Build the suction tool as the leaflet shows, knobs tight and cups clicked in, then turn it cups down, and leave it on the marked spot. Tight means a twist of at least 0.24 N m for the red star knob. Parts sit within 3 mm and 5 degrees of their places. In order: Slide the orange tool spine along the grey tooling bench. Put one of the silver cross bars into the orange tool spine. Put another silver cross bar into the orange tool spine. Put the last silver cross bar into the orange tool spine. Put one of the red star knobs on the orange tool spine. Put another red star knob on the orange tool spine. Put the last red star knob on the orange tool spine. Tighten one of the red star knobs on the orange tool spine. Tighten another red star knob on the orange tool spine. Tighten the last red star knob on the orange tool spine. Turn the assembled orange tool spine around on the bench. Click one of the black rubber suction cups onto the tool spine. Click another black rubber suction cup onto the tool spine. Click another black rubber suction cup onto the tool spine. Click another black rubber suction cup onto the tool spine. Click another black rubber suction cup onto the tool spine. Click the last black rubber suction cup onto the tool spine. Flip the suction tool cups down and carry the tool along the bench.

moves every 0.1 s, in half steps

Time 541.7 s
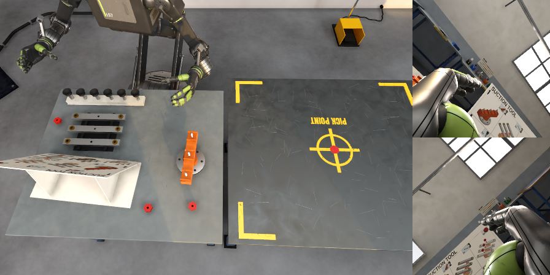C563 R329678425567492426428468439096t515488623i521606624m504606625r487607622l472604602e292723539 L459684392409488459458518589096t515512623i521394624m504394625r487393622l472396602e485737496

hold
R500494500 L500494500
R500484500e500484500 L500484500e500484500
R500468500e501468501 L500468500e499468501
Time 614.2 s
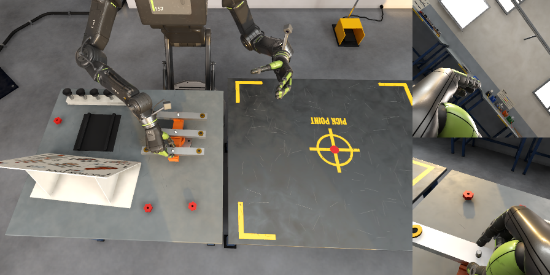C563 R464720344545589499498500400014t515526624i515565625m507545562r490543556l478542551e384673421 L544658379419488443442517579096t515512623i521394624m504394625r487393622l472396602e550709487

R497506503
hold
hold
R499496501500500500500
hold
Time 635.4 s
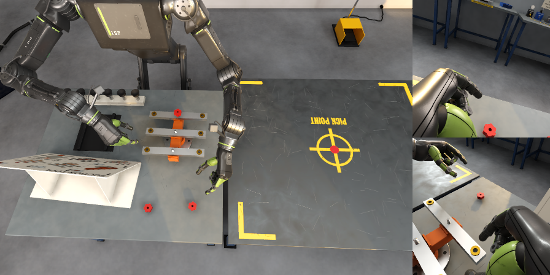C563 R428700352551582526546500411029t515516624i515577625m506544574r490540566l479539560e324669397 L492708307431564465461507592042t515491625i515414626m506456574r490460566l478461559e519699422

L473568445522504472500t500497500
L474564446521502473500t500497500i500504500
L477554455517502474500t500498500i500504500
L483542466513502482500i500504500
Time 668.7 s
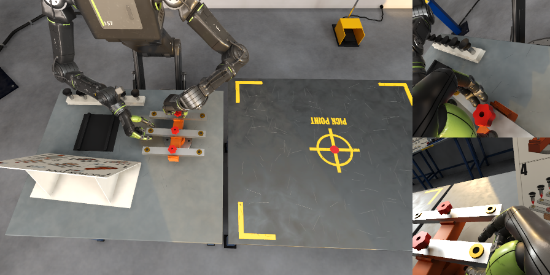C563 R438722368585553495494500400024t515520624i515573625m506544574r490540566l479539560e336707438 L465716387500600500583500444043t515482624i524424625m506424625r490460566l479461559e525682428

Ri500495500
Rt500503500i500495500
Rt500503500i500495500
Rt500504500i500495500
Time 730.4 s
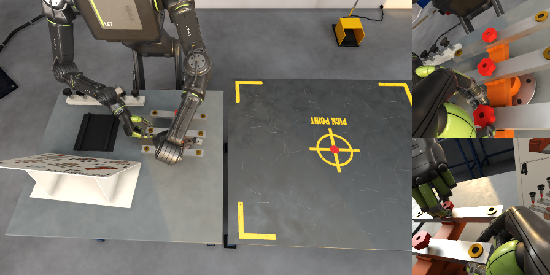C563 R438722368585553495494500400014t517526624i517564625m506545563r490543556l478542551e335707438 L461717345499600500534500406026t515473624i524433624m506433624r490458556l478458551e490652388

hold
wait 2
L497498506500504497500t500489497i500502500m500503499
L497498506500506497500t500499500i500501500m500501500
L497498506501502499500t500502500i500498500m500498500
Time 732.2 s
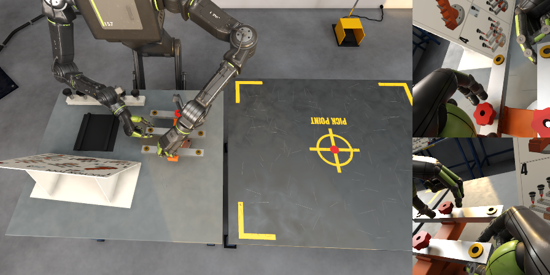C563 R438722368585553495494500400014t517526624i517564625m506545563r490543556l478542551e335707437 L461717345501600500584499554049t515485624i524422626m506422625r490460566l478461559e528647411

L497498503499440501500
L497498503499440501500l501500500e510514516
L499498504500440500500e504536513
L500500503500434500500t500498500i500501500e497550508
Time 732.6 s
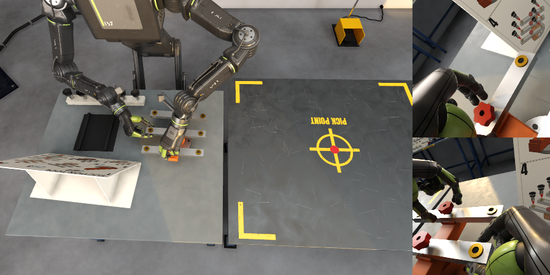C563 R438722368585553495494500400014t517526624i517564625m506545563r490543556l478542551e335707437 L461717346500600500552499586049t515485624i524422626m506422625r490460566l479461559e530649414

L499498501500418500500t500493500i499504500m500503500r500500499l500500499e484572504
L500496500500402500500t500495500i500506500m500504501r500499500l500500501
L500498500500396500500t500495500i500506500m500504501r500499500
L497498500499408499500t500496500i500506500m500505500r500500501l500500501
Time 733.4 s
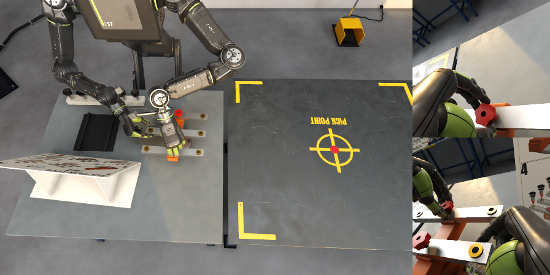C563 R438722368585553495494500400014t517526624i517564625m506545563r490543556l478542551e335707437 L461717345500600500466500594028t515475625i524432626m506433626r490460566l478461560e519665408

L499500501501558499500t500500499m500506500
L500500503501588499500t500497499i499505499m500501499
L500498503500600500500t500489498i499510498m500503498r500500498l501500498
L497498503499600501500t501481496i498513497m500506497r500500497e537452522
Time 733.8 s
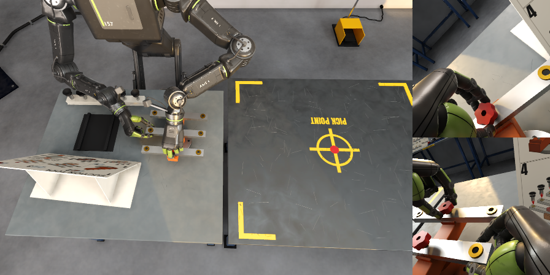C563 R438722368584553495494500400014t517526624i517564625m506545563r490543556l478542551e335707437 L461717345501600501528499596025t515473624i524432626m506434625r490460565l479461559e527660414

L496498504499586501500t501480495i498515496m500509497r500500497l501500497e521442504
L496498504499572501500r500500497e507444490
L497498503500566500500t503483494i498516495r500500497l501500497
L499496504500564500500r500500497
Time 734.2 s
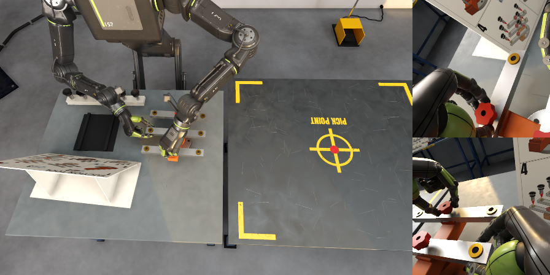C563 R438722368585553495494500400014t517526624i517564625m506545563r490543556l478542551e335707437 L461717345501600500574500567024t514472624i524432626m506435625r490460561l479461556e530650413

L499498504500566500500r500500497l500500498
L497498506500566500500t504482495r500499497l500500498e480510480
L496496507501574501500
L496498507503584500500i498514496r500499498l500499498
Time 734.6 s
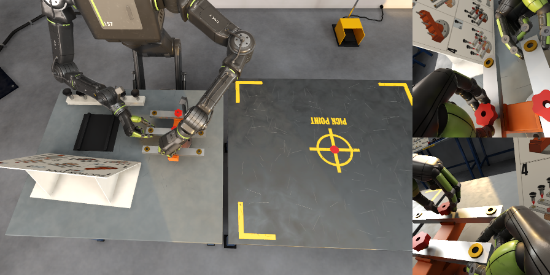C563 R438722368585553495494500400014t516526624i517564625m506545563r490543556l478542551e335707437 L461718345500600499598500521024t514473624i524433626m506435625r490459558l479460553e526652410

L496498507501594499500e442514448
L496498507501600499500e425504437
L497498508501604499500t505481495r499499499l500499499
L497498508501606499500
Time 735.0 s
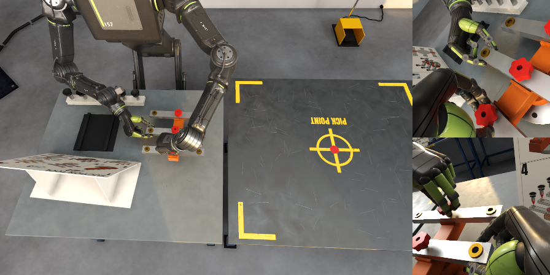C563 R438722368585553495494500400014t517526624i517565625m506545563r490543556l478542551e335707437 L461717345500600499586500449024t513474624i524434626m506436625r490459557l478459552e511654397

L497498508501606499500
L499498507501604499500t506480494m500506497r500499499l500499499
L500498508501586499500t503488497i499507498m500503498
L501498507500550497500t499499500i500501500m500499500r500500501l500501500e452490480
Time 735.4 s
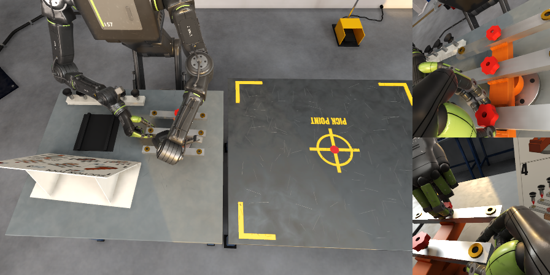C563 R438722368585553495495500400014t517526624i517565625m506545563r490543556l478542551e335707437 L460717345499600500535500406025t515475624i525434626m506437624r490458556l478458551e491654388

Lt498501500i500498500m500497501r500501501l500501501
L501498504501500499500t499503500i500495500m500495501
L501498504501476499500t500508499i500489499m500489500r500501502l501500501
L500498503501436499500t502512500i499488500m500486500r500500503l501500501
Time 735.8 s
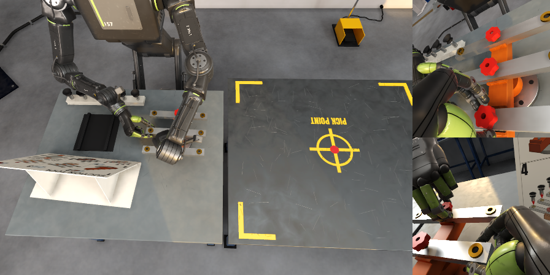C563 R438722368585553495494500400014t517526624i517565625m506545563r490543556l478542551e335707437 L461718345500600500545500411039t513481624i525426625m506428625r490459558l478459552e491653388

L500498500500408500500t502510500i499492500m500490500r500501503l501502506
L501496501499398501500t501503500r500499504e598504543
L501494501499396501500t500498500r500501505l500500503
L501496501500396503500r500501504l500500502
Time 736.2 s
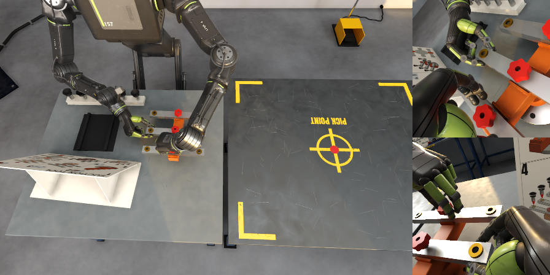C563 R438722368585553495494500400014t517526624i517565625m506545563r490543556l478542551e335707437 L461718345501600500594499466050t515486624i524421626m506421625r490459563l478460557e511654397

L499496501500396503500r500501503e582494562
L497496500499396501500r500500502
L497494500499404501500l501500501e554470545
L499496501499420501500
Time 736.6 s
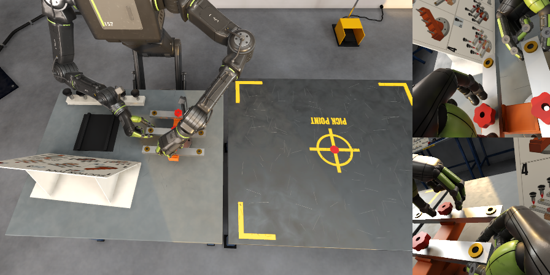C563 R438722368585553495494500400014t517526624i517565625m506545563r490543556l478542551e335707437 L461718345501600501593499538050t515485624i524421626m506421625r490460566l479461559e526650409

L499496501499434501500
L497498503499438501500
L496498504499438501500e510502513
L496498504500438503500e507528516
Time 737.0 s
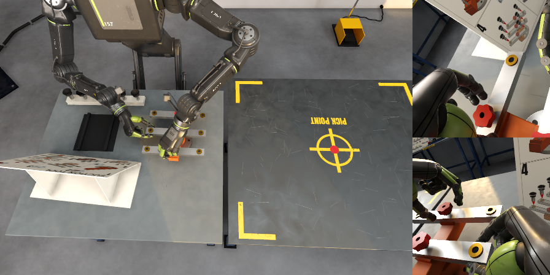C563 R438722368585553495494500400014t517526624i517565625m506545563r490543556l478542551e335707437 L461718346500600500565500576050t515485624i524421626m506421625r490460566l479461559e530647413

L499498501500436500500t500497500i500503500m500503500e500544511
L500498500500424500500t501495500m500502500e490556504
L499498501500410500500t500498500m500502500
Rt503534486i504467485 L499498501500402500500t500496500i500505500m500505500
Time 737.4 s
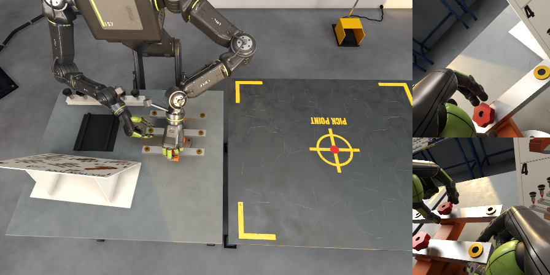C563 R438722368585553495494500400014t516526624i517565625m506545563r490543556l478542551e335707437 L461718346500600501511499599044t515482624i524424626m506423625r490460566l479461559e528658414

L497496500499400499500t500496500i500506500
L496498501499422499500i500506500m500505500
L499498501499456499500t500496500i500506500m500505500
L500498503501484499500t500496500i500506500m500505500
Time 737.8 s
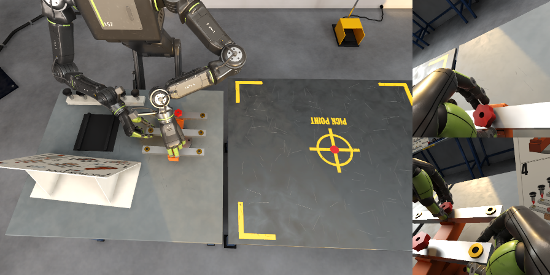C563 R438722368585553495494500400014t516526624i517565625m506545563r490543556l478542551e335707437 L461717345500600499464501593032t515477624i524432626m506430625r490460566l479461559e519664407

L499498501501502499500t500496500i500506500m500505500
L499498501501536499500t500496500i500501500m500505500
L497498503501576499500t500498499i500503499m500501499
L499498504500600500500t500490497i499507498m500503498r500500498l500500499e553462541
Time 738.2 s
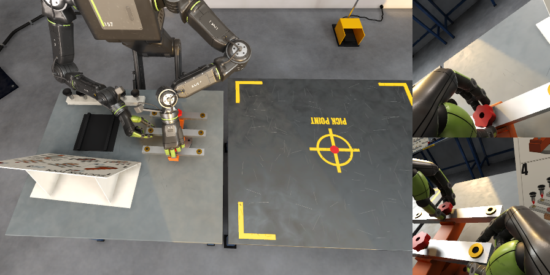C563 R438722368585553495494500400014t516526624i517565625m506545563r490543556l478542551e335707437 L461718345501600501501499600028t516476624i524433626m506433625r490460566l479461559e524662411

L499498504500606500500t500483495i499511497m500506497r500500497l500500497e544448529
L499496501500592500500t501480495i498512497m500509497e527438510
L499496501499576501500r500500497l501499497e511444497
L500496500499566501500r500500497
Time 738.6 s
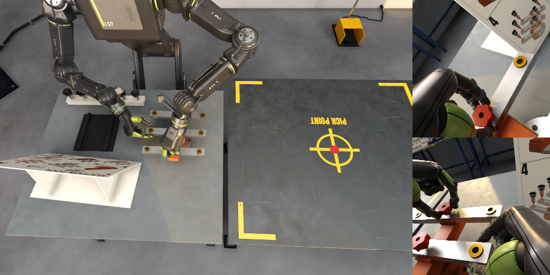C563 R438722368585553495494500400014t516526624i517565625m506545563r490543556l478542551e335707437 L461718346501600501561499579026t515474624i524434626m506433625r490460562l479460556e530650414

L500496500499564501500l501499498
L500496500500562500500r500500497l500500498
L499496501500562500500e483504480
L499496501500566500500i499512496r500499497l500500498
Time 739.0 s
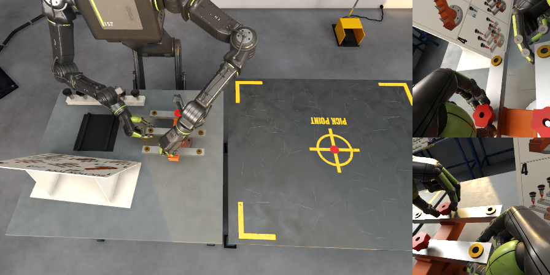C563 R438722368585553495494500400014t516526624i517565625m506545563r490543556l478542551e335707437 L461718346500600501588499548026t516474624i524434626m506434625r490460559l479460554e528649411

L497496500500578500500
L496496501500590500500e449520455
L497496503499598501500t500481495r500499498l500499499
L497498503500604500500
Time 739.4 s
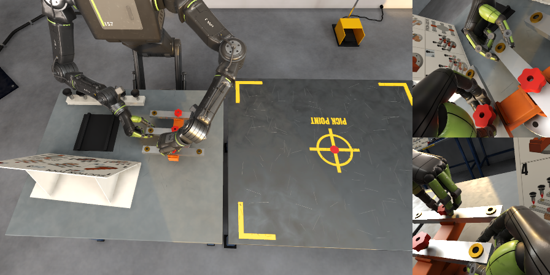C563 R438722368585553495494500400014t516526624i517565625m506545563r490543556l478542551e335707437 L461718345499600500597500476025t516474624i525434625m506434625r490459557l479459552e518653403

L494498503499604499500e405504434
L494498503500604497500r499498499l500499499
L496498504500606497500
L496498504501602499500
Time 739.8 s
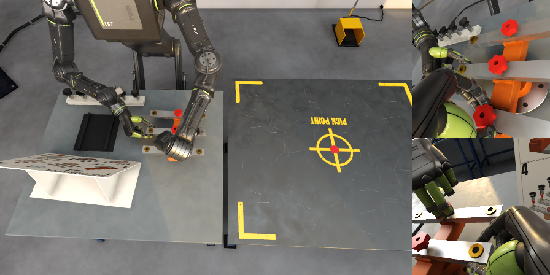C563 R438722368585553495494500400014t516526624i517565625m506545563r490543556l478542551e335707437 L461718345499600499552500415025t516475624i525434625m506435624r490457556l478458551e498653391

L496496504501566499500e432490475
hold
L496498504500506497500
Lt499480494m500506498
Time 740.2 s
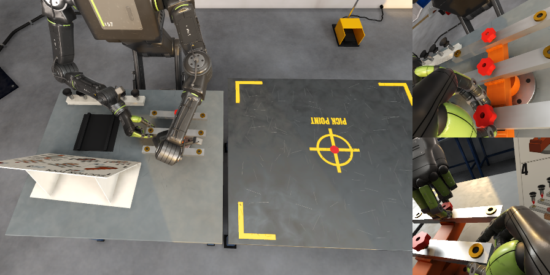C563 R438722368584553495494500400014t516526624i517565625m506545563r490543556l478542551e335707437 L461718345499600500534500406025t517475624i525435625m506435624r490457556l478458551e490652388

hold
Lt499484496i498509498m500504499
L496498504500502500500t500494498i499503499m500502499
L496498504500506500500t500501500i500499500m500499500
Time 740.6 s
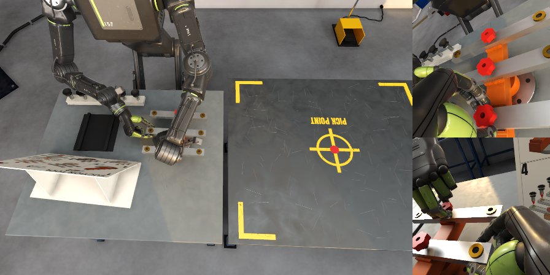C563 R438722368585553495494500400014t516526624i517565625m506545563r490543556l478542551e335707437 L461718345499600500533500406026t517475624i524434626m506435625r490457556l478458551e489652387

L496498504501502499500t500503500i500497500m500497500
Rt505534486 L497498503500490497500t499504500i500495500m500495500
L500498503499456499500t499510500i500488500m500488501r500501502l500501501
L501498501500420500500t498509500r500502506l501502505
